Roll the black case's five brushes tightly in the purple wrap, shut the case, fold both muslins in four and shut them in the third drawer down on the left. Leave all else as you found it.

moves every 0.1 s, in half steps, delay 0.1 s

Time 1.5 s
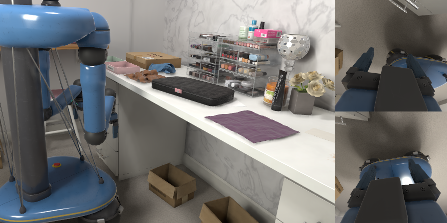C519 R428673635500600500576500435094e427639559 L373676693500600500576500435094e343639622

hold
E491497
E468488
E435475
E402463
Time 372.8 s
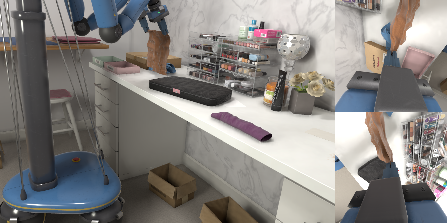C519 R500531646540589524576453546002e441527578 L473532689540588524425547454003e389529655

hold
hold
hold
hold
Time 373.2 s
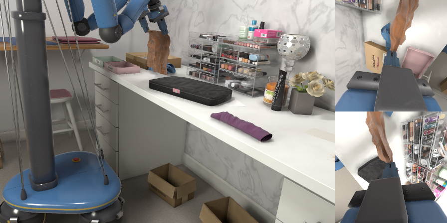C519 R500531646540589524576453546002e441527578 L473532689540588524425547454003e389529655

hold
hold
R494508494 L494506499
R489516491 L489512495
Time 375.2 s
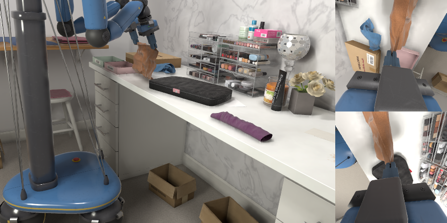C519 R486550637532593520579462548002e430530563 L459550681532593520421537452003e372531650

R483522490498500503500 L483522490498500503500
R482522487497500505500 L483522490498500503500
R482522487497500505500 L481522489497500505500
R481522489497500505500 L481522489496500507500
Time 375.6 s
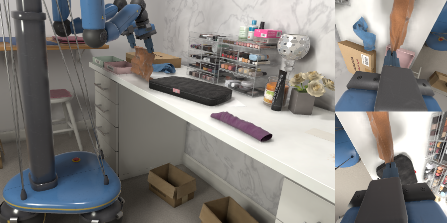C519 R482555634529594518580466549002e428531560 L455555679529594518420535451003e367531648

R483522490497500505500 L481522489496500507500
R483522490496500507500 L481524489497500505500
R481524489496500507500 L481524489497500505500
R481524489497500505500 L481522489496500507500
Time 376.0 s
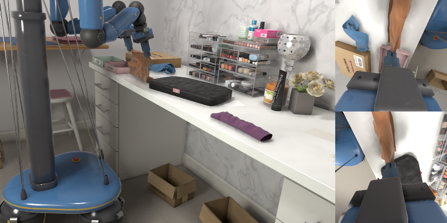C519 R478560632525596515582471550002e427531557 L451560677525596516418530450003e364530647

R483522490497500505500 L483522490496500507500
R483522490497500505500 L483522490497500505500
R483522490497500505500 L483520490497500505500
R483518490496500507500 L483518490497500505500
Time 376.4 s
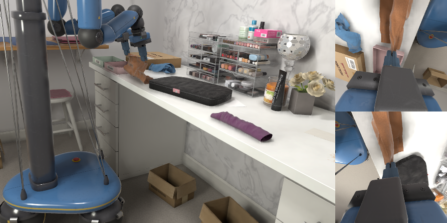C519 R474565629521597513583475550002e425531555 L447565674521597513417524449003e361530647

R485516491496500507500 L485518491497500505500
R485518491497500505500 L485518491497500505500
R485520491497500505500 L485518491497500505500
R485518491497500505500 L485518491497500505500
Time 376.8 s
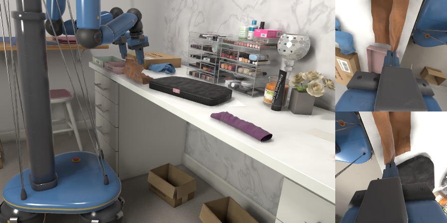C519 R471569627517598510584480551002e424530553 L444569672517598511416520449003e358530646

hold
R497502498 L498502499
L500500500
hold
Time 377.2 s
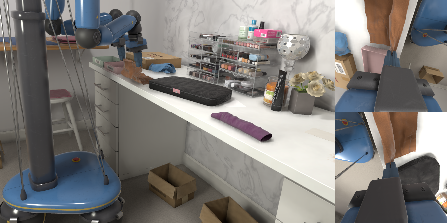C519 R469572626515599509584483551002e424530552 L442572671515598510416517449003e357530646

hold
hold
hold
R502498501
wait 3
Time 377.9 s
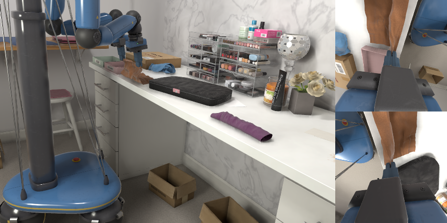C519 R469572626515599509584483551002e424530552 L442572671515598510416517449003e357530646

R508498507498498503500 L505498503498500503500
R516498512496498507500 L511496509494500506500
R519498514495498509500 L514498511493498508500
R521498515494498506500 L514498511495498509500
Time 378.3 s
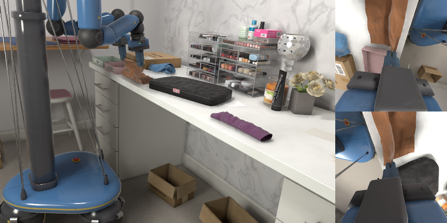C519 R471571628511599507584487552002e426531555 L443571672512599507416514448003e360530646

R521496515494498506500 L511496509495498509500
R519496511496500507500 L511496509495498509500
R517502510496500507500 L512500507496500507500
R516506512495498509500 L512506507496500507500
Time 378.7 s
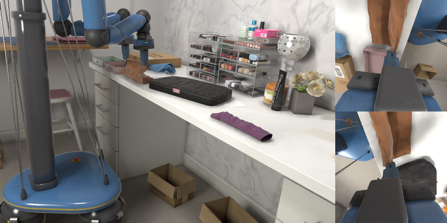C519 R476571631506600503584493553002e430530562 L446571674505600503416506447003e368531648

R516508512495498509500 L513510510495498509500
R514510511496498507500 L513510510495498509500
R514510511496500507500 L511510509496500507500
R514510511496500507500 L512508507496500507500
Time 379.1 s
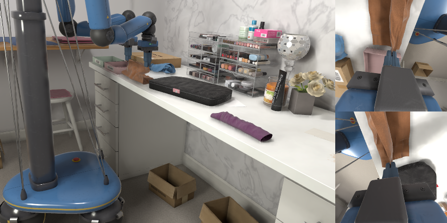C519 R479573634500600500584500555002e434530568 L449573676499600499416499446003e374531651

R514508511496498507500 L512508507496498507500
R514508511495498509500 L511510509495498509500
R514514511495498509500 L513514510495498509500
R514518511495498509500 L511518509495498509500
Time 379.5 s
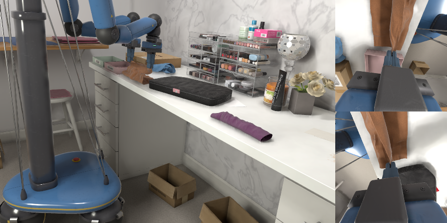C519 R482575636494600496583508555002e439528574 L451575678493600495417492445003e380530653

R514518508492500509500 L511520509492498509500
R514518508492500509500 L511518509492500509500
R513518510494498510500 L510518506494500510500
R513518510494498510500 L510518506494498510500
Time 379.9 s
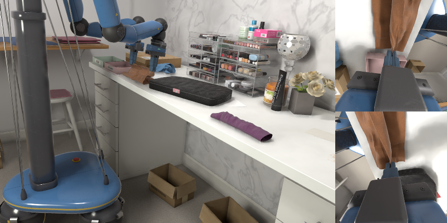C519 R485580638486599490582517555002e444526580 L454580680486599490418483445003e387529656

R511520509495500509500 L508518507495498509500
R510520506496500507500 L506518506496500507500
R509518505496500507500 L507518504496500507500
R509518505496500507500 L505520503496500507500
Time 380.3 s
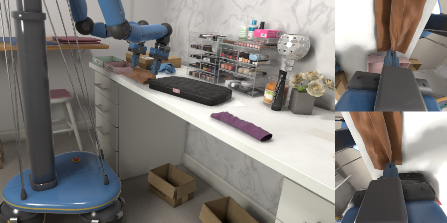C519 R488584640480597486580524555002e449523585 L456584681480597486420475445003e393527659

R507520504494500506500 L507520504494500506500
R506518506494500506500 L505520503494500506500
R505516503496500507500 L503516502496500507500
R502516501 L502514501497500505500
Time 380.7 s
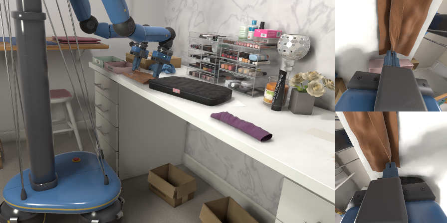C519 R489589641475595482578531554002e454520590 L457589682475595482421469447003e398526661

R500514500498500503500 L503514499498500503500
R500512500 L500514500498500503500
R502508501499500502500 L500508500
hold
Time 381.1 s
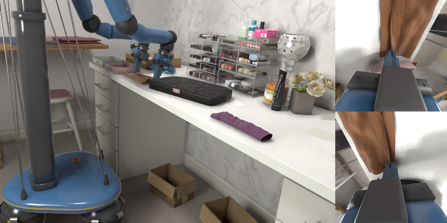C519 R490592641472594481578534553002e456518593 L457592682472594480422465447003e401524662

hold
hold
L498500499
hold
hold
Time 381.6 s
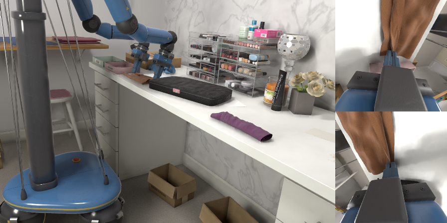C519 R490592641472594481578534553002e456518593 L457592682472594480422466447003e401524662

hold
R500498500500500500512 L500500500500500500511
hold
L500498500
R500498500 L502498501502500501500
hold
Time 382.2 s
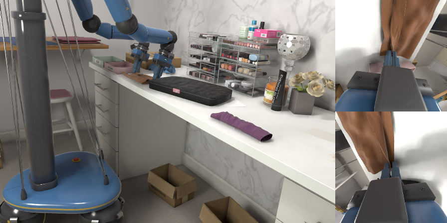C519 R490592641472594481578534553014e456518593 L457592682472594480422466447008e401524662

R502496501500500500508 L500498500500500500508
R502494501 L502496501501500498500
R503492502502500497500 L503492502502500497500
R503492502 L503490502503500495500
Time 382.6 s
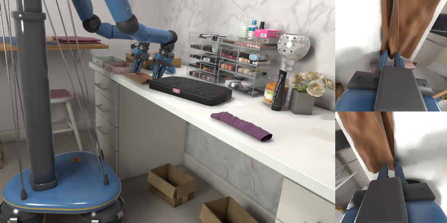C519 R490591642472594481578534553022e457518593 L458591682472594481422466447022e401524662

R503492502502500497500 L503490502503500495500
R503486502506500494500 L505486503503500495500
R503480502507500492500 L505480503504500493500
R504476500504500493500 L505478503506500494500
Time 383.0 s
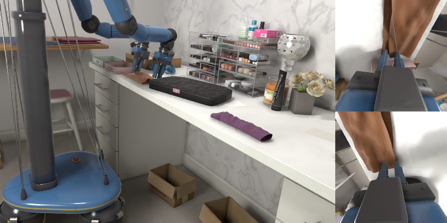C519 R491589642475596483579530554022e455519591 L459589683476596483421470446022e400525662

R503476502504500493500 L507478504506500494500
R503478502504500493500 L507476504505500491500
R503480502504500493500 L505478503504500493500
R502486501 L503488502502500497500
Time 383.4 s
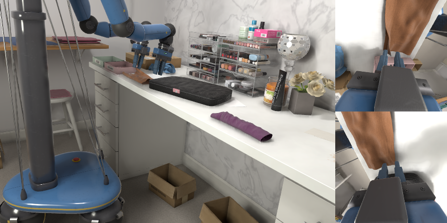C519 R492584643481597487580523555022e453521589 L460584684481597487420477445022e398526660

hold
R500500500 L500500500
hold
hold
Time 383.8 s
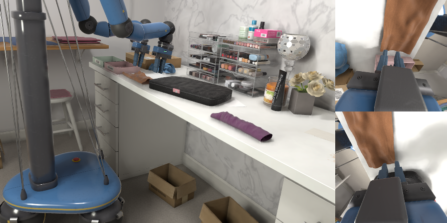C519 R492582643482598488581521555022e452522588 L461582684483598488419479445022e397526660

R507492488502500497503 L498498496503486499506
R514486473504500493500 L497498493505472499500
R515484467505502491500 L495498492505468499500
R515482467504502493500 L495498492505468499500
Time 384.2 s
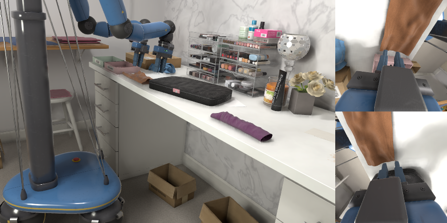C519 R494581640485598490581518556022e451523585 L461582684484598488426481436022e396527660

R515482467504500493500 L495498492504468500500
R517484468504500493500 L495498492504468500500
R516484470504502493500 L495498492504468498500
R514484469504502493500 L495500492504468498500
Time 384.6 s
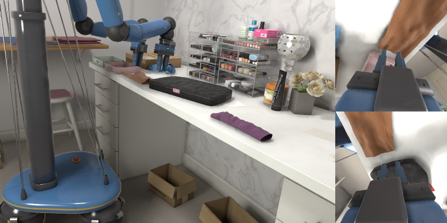C519 R497577633490599493582512555025e448525579 L459582682488599489444484419028e393528658

R515484467504500493500 L496498495505468499500
R517484468504500493500 L495498492505468499500
R516482470504502493500 L495500492504468500500
R515484467504502493500 L494500494504468500500
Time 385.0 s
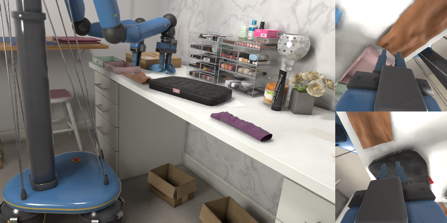C519 R501573626495600497583505555025e445527574 L458582680492599490465488407028e389528657

R517490457502502492500 L496500495505468499500
R520496444502500492500 L496504495505468499500
R523498439504500493500 L496506495505468499500
R523498439504502493500 L496506495504468498500
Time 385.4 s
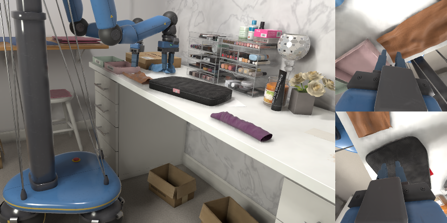C519 R505571616501600500584499554025e442529569 L457582679494600492490491401028e386529655

R521498438504502493500 L496506495504468498500
R523498439504500493500 L495506497504466500500
R522498441504500493500 L495506497504468500500
R520498440504502493500 L495506497505468499500
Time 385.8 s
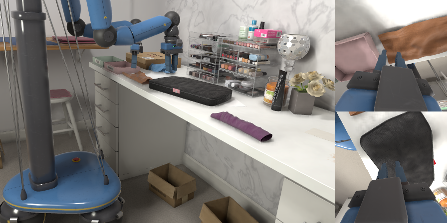C519 R510570602506600504584493553025e438530563 L457584678497600494515495401028e383530654

R521498438502502492500 L495506497505468499500
R523498439502502492500 L496506495505468499500
R522498441504502493500 L496506495505468499500
R520498444504500493500 L495506497504470498500
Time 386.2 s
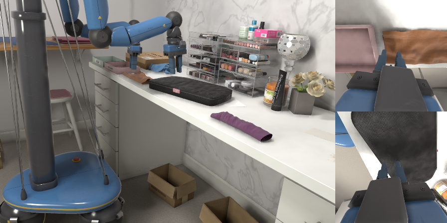C519 R515570589512599507584486552025e434530560 L456585677499600498539499408028e381530653

R512498465 L497502498503482499500
R505498489 L500500500
hold
hold
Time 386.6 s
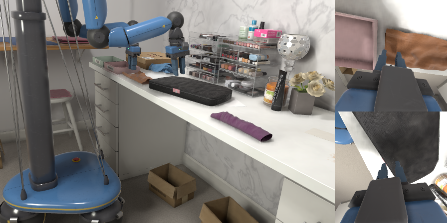C519 R518570581515599509584483552025e433530559 L455586677500600500552500415028e379530652

L500512500498500499500
L498524499
L498530499498500499500
L500528500
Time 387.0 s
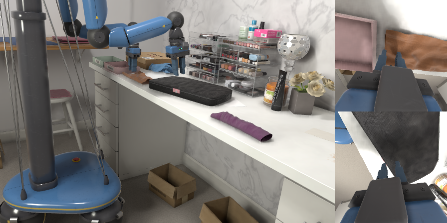C519 R518570581515599509584483552025e433530559 L455589677500600500552500415028e379530652

L499520502
L500510500
L500506500
L500504500
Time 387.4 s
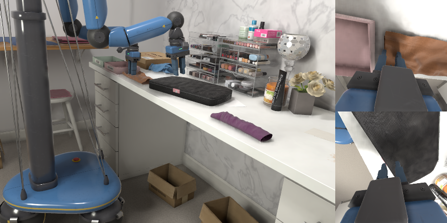C519 R518570581515599509584483552025e433530559 L455593677500600499552499415028e379530652

L500502500
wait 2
L500502500
hold
L500502500
L500504500
hold
R500500500
hold
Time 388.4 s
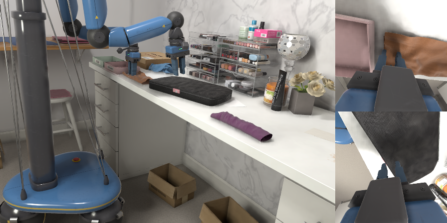C519 R518570581515599509584483552025e433530559 L455594677500600499552499415028e379530652

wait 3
L500502500498500499495
L501502498
L502504497
L503504495
L501504494500500500495
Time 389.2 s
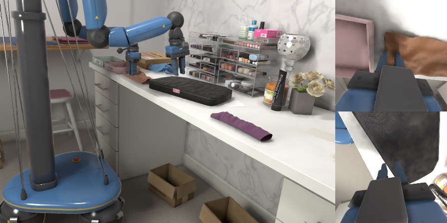C519 R518570581515599509584483552025e433530559 L455594677501600499552499415023e379530652

L501504494
L500504496499500502495
L500504496
L501504494500500500496
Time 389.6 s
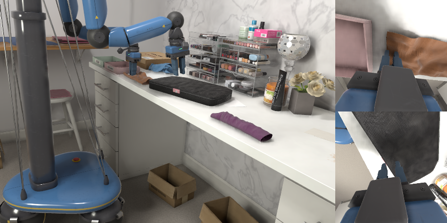C519 R518570581515599509584483552025e433530559 L456594676500600499552499415014e380530652

L501504494
L501504494498500499497
hold
L500504496499500502497
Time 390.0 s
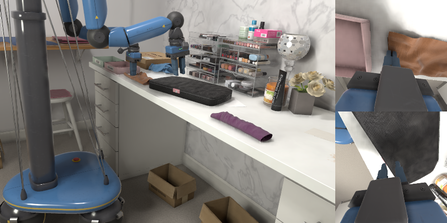C519 R518570581515599509584483552025e433530559 L456594675501600499552499415004e380530652

hold
L501506498
hold
hold
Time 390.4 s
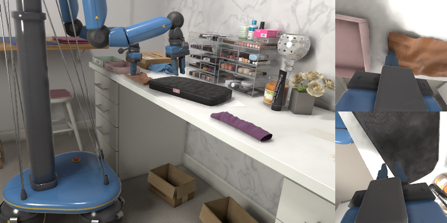C519 R518570581515599509584483552025e433530559 L457594675500600499552499415000e380530652

L498504499
hold
hold
L500492500500500500500
L498486499502500501530
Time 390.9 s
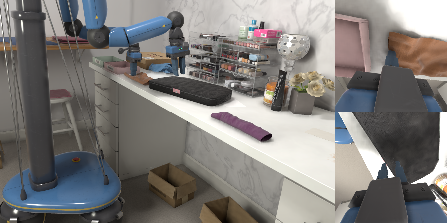C519 R518570581515599509584483552025e433530559 L457594675500600499552499415000e380530652

L499488497
L503492495
L503494495
L503494495
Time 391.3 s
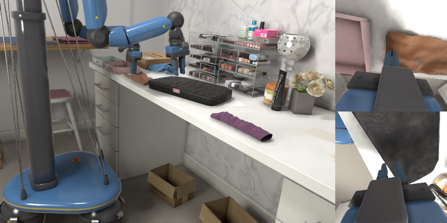C519 R518570581515599509584483552025e433530559 L457591674500600500552500415009e380530652

L503494495
L503496495
L502498497
hold
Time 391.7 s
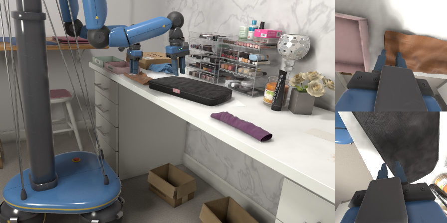C519 R518570581515599509584483552025e433530559 L458590673500600500552500415030e380530652

hold
L499506497501502498497
L500514496
L501514498
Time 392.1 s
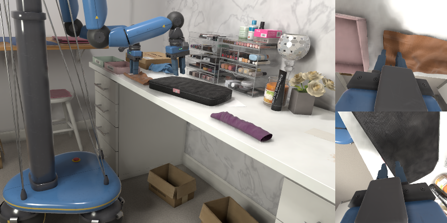C519 R518570581515599509584483552025e433530559 L458591672500600500551500414030e380530652

L500508500
L500506500
L500506500
hold
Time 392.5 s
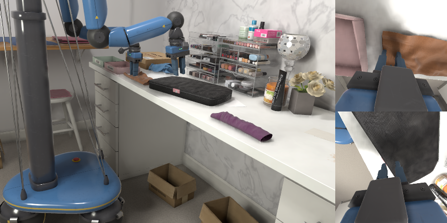C519 R518570581515599509584483552025e433530559 L458593672500600500551500414027e380530652

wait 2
L500502500
L500504500
hold
L500504500
hold
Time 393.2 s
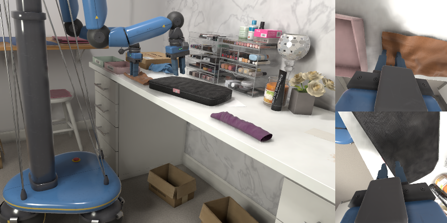C519 R518570581515599509584483552025e433530559 L458594672500600500552500414027e380530652

L500506500
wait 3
L500504500
L500504500498500499496
hold
L500506500
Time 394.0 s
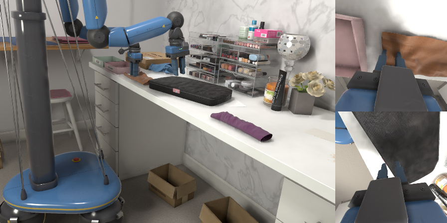C519 R518570581515599509584483552025e433530559 L458594672501600500552500414027e381530652

hold
hold
hold
L498504499500500500495
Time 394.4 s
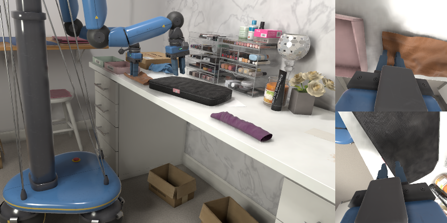C519 R518570581515599509584483552025e433530559 L458594672501600500552500414024e381530652

hold
L498506499
hold
L498506499497500501496
hold
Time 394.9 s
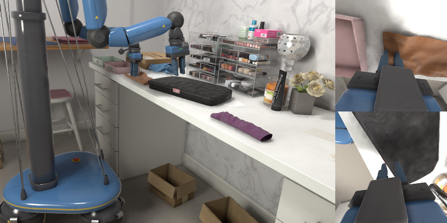C519 R518570581515599509584483552025e433530559 L458594672501600501552500414019e380530652

L500506500500500500500
hold
L498506499500500500496
hold
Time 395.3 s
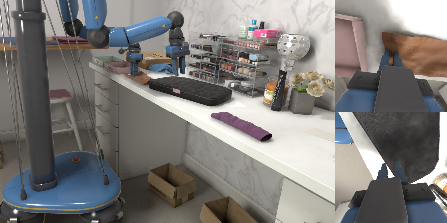C519 R518570581515599509584483552025e433530559 L458594672500600501552500414015e381530652

hold
hold
L498506499498500499497
hold
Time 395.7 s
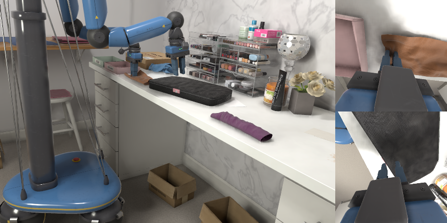C519 R518570581515599509584483552025e433530559 L458594672500600501552500414012e380530652

hold
hold
L499506497499500502497
hold
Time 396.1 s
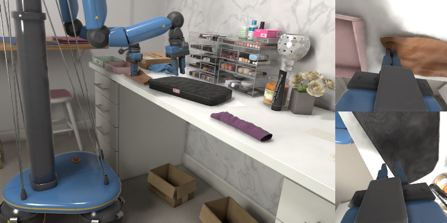C519 R518570581515599509584483552025e433530559 L458594672501600500552500414003e380530652

L500506500500500500505
hold
L498506499500500500497
L498506499500500500497
